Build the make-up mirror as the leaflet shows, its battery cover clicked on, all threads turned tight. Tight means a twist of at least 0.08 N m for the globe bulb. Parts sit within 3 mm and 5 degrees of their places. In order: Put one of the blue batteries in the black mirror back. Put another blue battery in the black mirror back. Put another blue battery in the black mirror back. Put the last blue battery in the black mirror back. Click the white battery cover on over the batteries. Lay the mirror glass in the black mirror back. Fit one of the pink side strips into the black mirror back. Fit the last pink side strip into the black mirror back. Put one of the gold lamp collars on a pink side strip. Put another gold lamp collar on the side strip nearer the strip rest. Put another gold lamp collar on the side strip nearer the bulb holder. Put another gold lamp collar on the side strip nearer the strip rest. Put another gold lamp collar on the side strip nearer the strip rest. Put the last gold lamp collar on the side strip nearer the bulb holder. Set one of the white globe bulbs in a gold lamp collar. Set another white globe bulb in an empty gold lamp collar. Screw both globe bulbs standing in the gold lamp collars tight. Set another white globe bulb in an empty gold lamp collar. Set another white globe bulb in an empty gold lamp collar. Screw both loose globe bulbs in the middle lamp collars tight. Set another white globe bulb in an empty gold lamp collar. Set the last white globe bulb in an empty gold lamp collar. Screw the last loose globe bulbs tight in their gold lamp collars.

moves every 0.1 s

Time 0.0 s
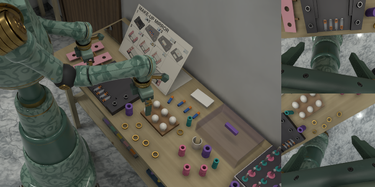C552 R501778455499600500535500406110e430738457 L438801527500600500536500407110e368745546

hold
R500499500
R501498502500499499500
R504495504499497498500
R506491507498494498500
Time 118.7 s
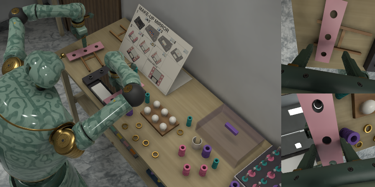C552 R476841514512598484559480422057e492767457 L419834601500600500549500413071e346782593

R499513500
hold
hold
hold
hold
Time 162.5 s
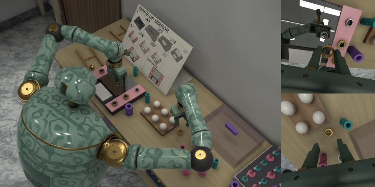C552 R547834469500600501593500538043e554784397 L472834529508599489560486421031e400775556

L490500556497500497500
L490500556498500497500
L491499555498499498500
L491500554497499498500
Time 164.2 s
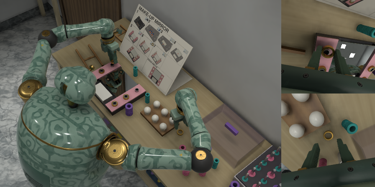C552 R547845469500600499593500537043e554788397 L464843572515597480559475423031e387790560

R500543501500499500500e502515501 L490507494
R499533499e501511500 L493506495
R499520499e500506501 L497505497
R500510500 L500504498
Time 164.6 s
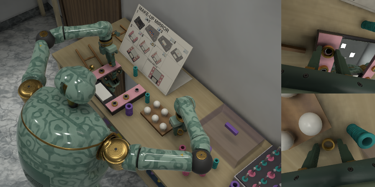C552 R547857469500600499592500538043e555792398 L461846571515597480559475423031e383792561

R500503500500500500479 L501502498
L502502498
L502502497
L501500498
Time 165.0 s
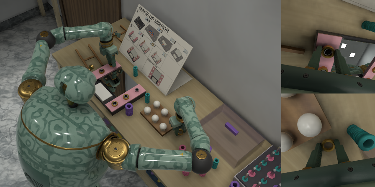C552 R547858469500600499592500538031e555793398 L462847570514597480559476423031e384792561

L501498498501500500500
L500499499505500503500
L500500499510500507500
L500501500513500510500
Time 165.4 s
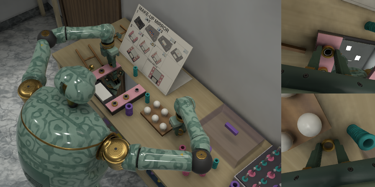C552 R547858469500600499592500538031e555793398 L462847570508599490560487421031e386790560

L500500500513501510500
L500500500508500506500
L499499500503500502500
hold
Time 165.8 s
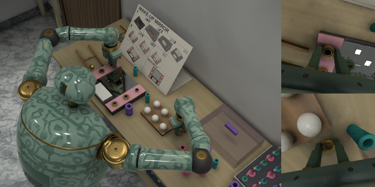C552 R547858469500600499592500538031e555793398 L462848570500600499560500420031e390787560

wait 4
L500500499
hold
hold
L499499499
hold
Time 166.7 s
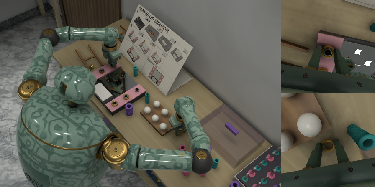C552 R547858469500600499592500538031e555793398 L462848570500600499560499420031e390788560

R499492499 L499500499
R500479499 L500502499
R499463501 L500502499500500500512
R497451503
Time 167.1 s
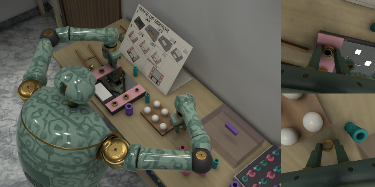C552 R547850469500600500592500538031e554790398 L462848570500600499560499420035e390788560

R490452511500506501500
R479464524501516503500
R470479536501524505500 L499494500
R465492543502528506500 L499486500
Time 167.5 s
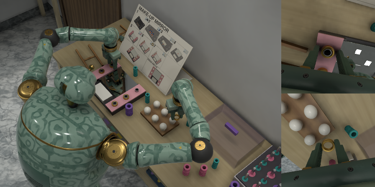C552 R540835478496600501598503520031e554781407 L462848570500600499560499420043e390788560

R462498546502530506500 L500476500
R462500547502529506500e492487544 L500471500
R461499547503529506500e489487543 L494472504
R461500548503530505500e486488543 L482479513
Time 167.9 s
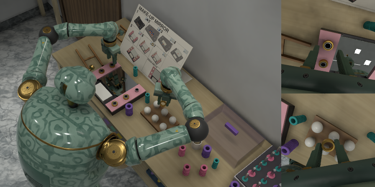C552 R524834498489599506597512478031e551775425 L461838571500600499560499420043e389782559

R462499547503529505500 L479487515
R462500547503529506500 L488495508
R463501547503530506500 L497498502
R465504546503532506500
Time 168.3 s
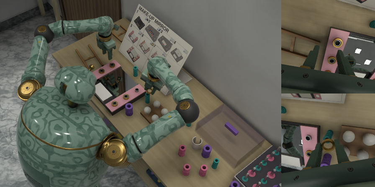C552 R509834517486598513578519441031e543772443 L456834575500600499560499420043e385781559

R470511539503527505500
R479522527502516503500
R488523515502506502500
R496513506
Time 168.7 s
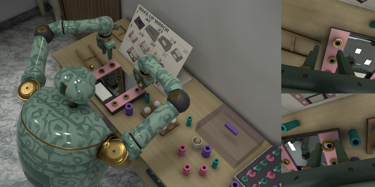C552 R499841530485597519559524423031e536774454 L456835575500600499560499420043e385781559

hold
hold
hold
hold
R496503496
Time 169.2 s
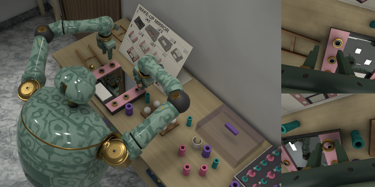C552 R499842530485597520559525423031e537775454 L456834575500600499560499420043e385781559

R492506493
R490508491499500501500
R491507492
R494507495
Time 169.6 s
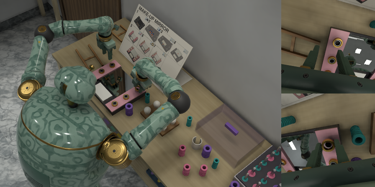C552 R496845527484597519559525423031e537775454 L456834575500600499560499420043e385781559

R497506498
R498504500
R499502501
R498502502
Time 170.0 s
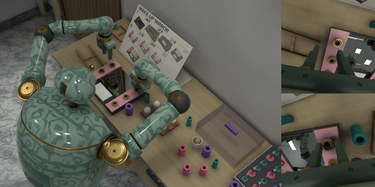C552 R495847527484597519559525423031e537776455 L456834575500600499560499420043e385781559

R498502502
hold
R499499501500500500500
R499500500495500496500
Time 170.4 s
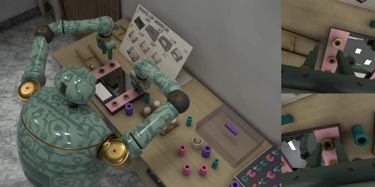C552 R495847527484597519559524423031e536776455 L456834575500600499560499420043e385781559

R499501500490500492500
R500501500487500489500
R500500499487500490500
R500500499492500494500
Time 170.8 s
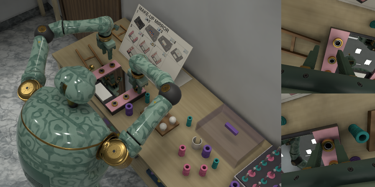C552 R495848527495600504561506421031e527773464 L456834575500600499560499420043e385781559

hold
hold
L500499499
hold
R500501500
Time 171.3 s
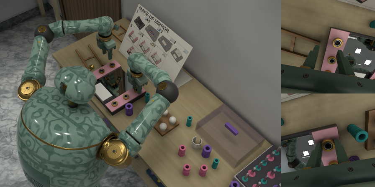C552 R495848527498600499561501420031e526773465 L456834575500600499560499420043e385781559

R500502500500500499512
hold
R499500499
hold
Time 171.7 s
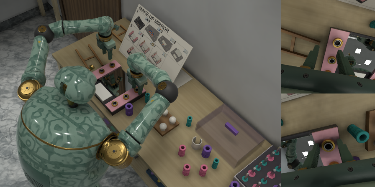C552 R495849527499600499561500420043e526773465 L456834575500600499560499420043e385781559

R500498499
R500487500
R500475498
R503466492e502478487
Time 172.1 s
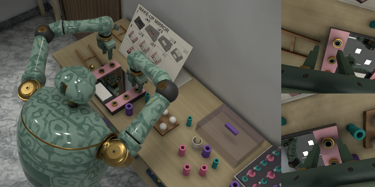C552 R495844527499600499561500420043e525770464 L456834575500600499560499420043e385781559

R508465482e507475480 L502499497500499500500e500501500
R515476469e518479470 L516498483500494500500e513493498
R521489457e526487461 L530497467500488500503e527487495
R524497450e529492456 L539496459501485500500e533485492
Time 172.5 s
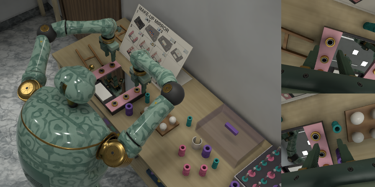C552 R500834516499600500561500421043e532762453 L462834568500600499567499426043e390779558

R524499449e528495454 L539497458500484500500e536488491
R523500449e526498451 L538497458500484500500
R524501450e523501450 L538497458500485500500
R524500449 L539496458500485500500
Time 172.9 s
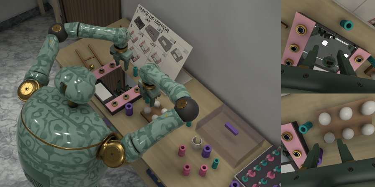C552 R510834495499600500561501421043e543761433 L478833551500600500582500443046e406773553

R524500449 L539497459500485500500
R523500449 L539496459500484499500
R523500449499500501500e513518443 L538497458500484499500
R523500450e511526441 L538497459500485499500
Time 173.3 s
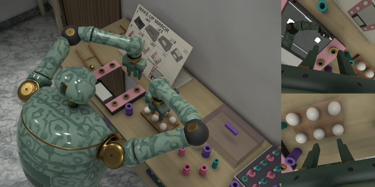C552 R520834475499600500561501421043e549766409 L494832534500600500593500463046e423770544

R524500450e507532440 L538496459500485500500
R524500450e501535442 L538497459500485500500
R522500453e496535446 L536497461501486499500e535507466
R514501469e496524466 L523498474501491499500e522510480
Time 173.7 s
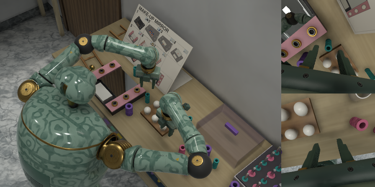C552 R530834455498600500561502421043e550780385 L510831517499600500599501483046e439770529

R505500488 Le509507494
hold
hold
R500500498 L500499499
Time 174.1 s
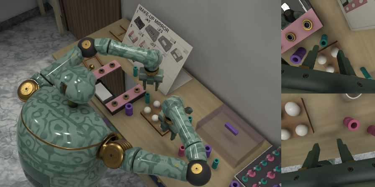C552 R531834452498600499561501421043e549782382 L512831515500600500599500486046e441772528

hold
hold
L500499500
hold
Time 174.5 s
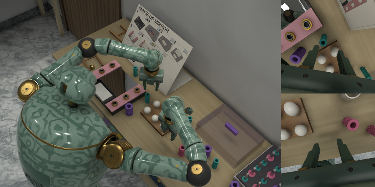C552 R531834452498600499561500420043e549782382 L512831515500600500599500486046e441772527

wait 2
B500499500
B498493500
B495482499
B493473498
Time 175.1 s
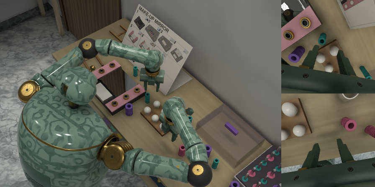C552 R533834449499600499561500420043e551782379 L514831513500600500599500486046e443772525

R501500498 B493472498
B495480498
hold
hold
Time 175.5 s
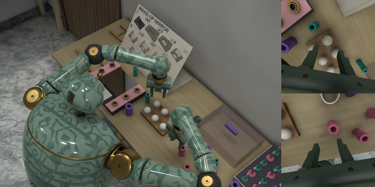C552 R539834441498600500560501420043e556782372 L520831504500600501599500486046e449772518

hold
hold
hold
L500518499e502515505
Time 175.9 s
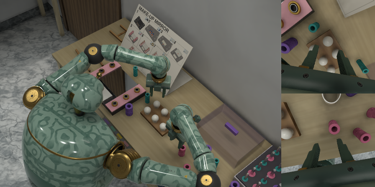C552 R539834442498600499560501420043e556782372 L520831505500600500599500486046e448772518

L500535499e504526508
L500542499e503528508
L499536499
L499527499500500500500
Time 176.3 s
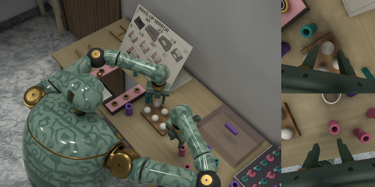C552 R539834442498600499560501420043e556782372 L520846505500600500599500486046e450782521

L499518499
L499509500
hold
hold
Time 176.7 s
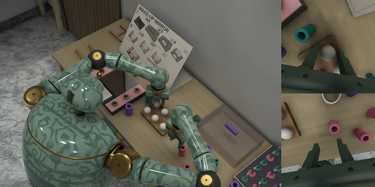C552 R539834442498600499560501420043e556782372 L520851505500600500599500486046e450785521

hold
L500499499500500500485
hold
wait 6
L499499501
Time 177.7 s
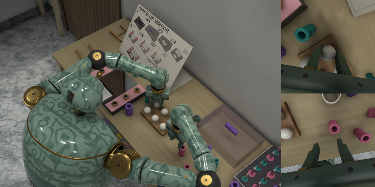C552 R538834442498600499560500420043e556782372 L520851504500600500599500486034e450785521

hold
hold
hold
R499498512500478500500 L499487499
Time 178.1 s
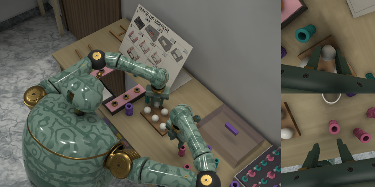C552 R538834442498600499560500420043e556782372 L520851505500600500599500486034e450785521

R499497525500457500503 L499474500
R499497531500447500500 L499459502
R500497531501445500500 L497452505
R500497531501445500500 L491457518
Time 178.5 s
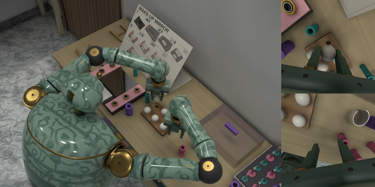C552 R539833453499600499597501476046e559779385 L519836506500600500599500486034e448777521

R499497531501446500500 L483470533
R499497532501445500500 L478485545
R499497532501445501500 L476494549
R500497531501445500500e501505531 L475499550
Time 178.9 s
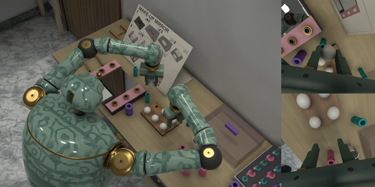C552 R538832466499600499585501552046e561780398 L512828522500600500599500486034e439773529

R499497531501446500500 L477500546
R499496530501446500500 L485499529
R499497528501449500500
R500498518501467500500 L500499500
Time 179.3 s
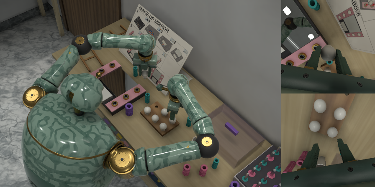C552 R538831479499600499526501597046e560784411 L505828535500600500599500486034e433774534

R500499507501487500500
hold
hold
R499518500
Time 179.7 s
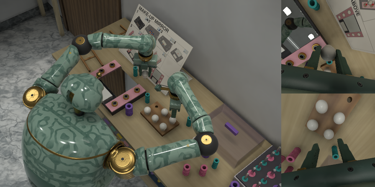C552 R538831481499600500514500599046e560785413 L506828535500600500599500486034e433774534

R499535501501501499500
R499541501
R499536500
R499527499
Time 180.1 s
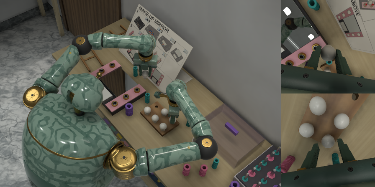C552 R538846482500600500515500599046e561794413 L506828535500600500599500486034e433774534

R500518499
R500508500
hold
hold
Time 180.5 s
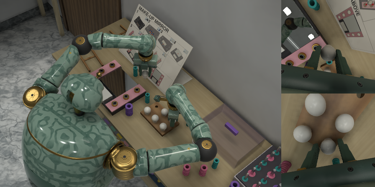C552 R538851481500600500515500599046e561797413 L506828535500600500599500486034e433774534

R499499499500500500485
hold
hold
hold
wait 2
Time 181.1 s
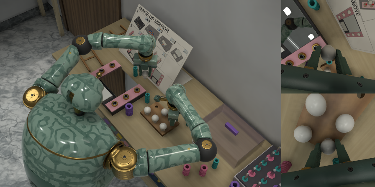C552 R538851481500600500515500599034e561797413 L506828535500600500599500486034e433774534

R500486500 L477500505500494500500
R499471500 L454500510500487500500
R496455501 L440498513500483500500
R492449502500497500500 L440498513500483500500
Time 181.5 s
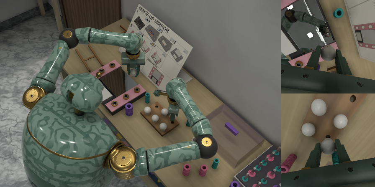C552 R537838482500600501515499599034e561791413 L488828539500600501600500503034e418771541

R483458505500480500500 L442499512500484500500
R472474509499462500500 L441500513499484500500
R462488513499448500500 L440500513499483501500
R456495515500442500500 L441499513499483501500
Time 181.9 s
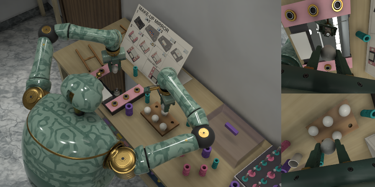C552 R525828486500600500459500591034e558785421 L464828545501600500597499526034e394769546

R453499515500440500500 L442499512500483501500
R452499516500440500500 L442500512500484501500
R451499516500439500500 L441503512500482501500
R452500516500439500500 L445508512500482501500
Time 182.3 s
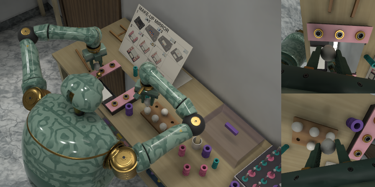C552 R505828493500600500404500527034e552790438 L441829550501600501587499549034e371770545

R453500516500440501500 L459518509500488500500
R453500516500440501500e471508538 L474526505500495501500
R453500516500439500500e470501535 L488520502
R453500516501439500500e468500532 L496508500
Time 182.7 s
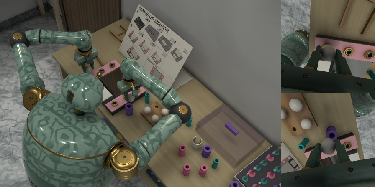C552 R486828500500600499417500444034e540793454 L432837552500600500583500555034e360777543

R458503513500440501500e469507528
R464508511500443501500e472514523
R474520509501463500500e480519515
R482527506501485500500
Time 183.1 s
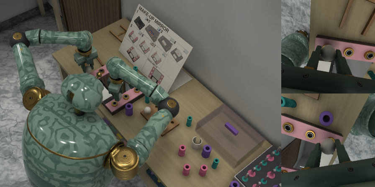C552 R473832504500600500467500406034e529798463 L432837552500600501583500555034e360777543

R491520502
R497508500
hold
hold
